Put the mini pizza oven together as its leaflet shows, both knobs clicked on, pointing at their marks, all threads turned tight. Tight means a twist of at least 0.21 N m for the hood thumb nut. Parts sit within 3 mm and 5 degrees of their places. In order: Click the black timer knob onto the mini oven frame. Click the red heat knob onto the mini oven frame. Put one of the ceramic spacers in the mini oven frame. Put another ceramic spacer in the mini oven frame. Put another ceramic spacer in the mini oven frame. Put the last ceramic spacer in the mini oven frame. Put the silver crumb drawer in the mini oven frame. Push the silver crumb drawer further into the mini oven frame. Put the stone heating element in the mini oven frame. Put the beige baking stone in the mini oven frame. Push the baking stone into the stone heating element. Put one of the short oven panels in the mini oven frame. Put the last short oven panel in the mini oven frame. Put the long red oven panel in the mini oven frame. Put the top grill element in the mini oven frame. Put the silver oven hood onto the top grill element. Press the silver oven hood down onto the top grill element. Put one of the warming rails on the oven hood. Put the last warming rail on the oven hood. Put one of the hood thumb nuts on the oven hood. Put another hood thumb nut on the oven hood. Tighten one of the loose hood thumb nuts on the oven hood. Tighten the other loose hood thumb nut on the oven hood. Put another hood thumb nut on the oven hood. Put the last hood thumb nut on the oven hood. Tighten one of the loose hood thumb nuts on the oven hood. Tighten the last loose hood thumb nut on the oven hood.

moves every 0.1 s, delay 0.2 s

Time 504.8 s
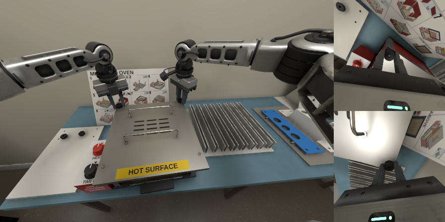C542 R520582360500600501460500592025e575519314 L450582350500600500595500530027e408529291 E492542

R500500498500535500500 L501500499500533500500
R500500499 L501500499500512500500
hold
hold
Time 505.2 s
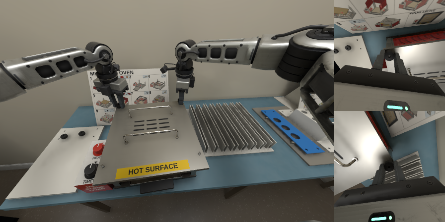C542 R520582359500600500521500598025e575518313 L451582350500600500595500470027e408529292 E492542

R500500499500500500512 L501500499500500500510
hold
R500499500
hold
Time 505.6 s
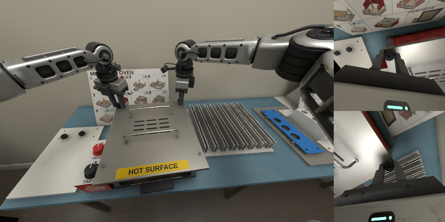C542 R520582359500600500521500598037e575518314 L451582350500600500595500469037e408529292 E492542

R500500500500496500500 L499500500500496500500
R500500500500477500500 L499500500500476500500
R500500500500456500500 L500500500500455500500
R500500500500445500500 L500500500500445500500e501497501
